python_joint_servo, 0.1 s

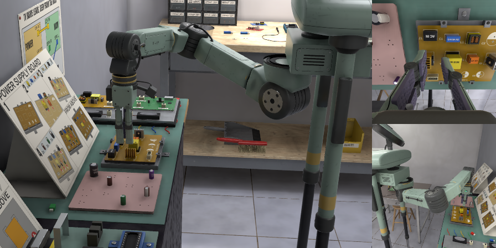R joints 41 105 -76 109 -71 98 -110, 653 127 85, 0 -1 -100, 2 -100 1, 25. Torso joints 615. Base. Camera 374 1487 669, 8 -93 -37, -100 -9 2
arm.servo_j([0.709, 1.834, -1.333, 1.908, -1.240, 1.705, -1.913])
arm.gripper.move(0.025)
torso.move(0.615)
base.move(0.000, 0.000, 0.000)

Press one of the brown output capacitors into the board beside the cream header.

arm.servo_j([0.569, 1.848, -1.370, 1.835, -1.250, 1.685, -1.853])
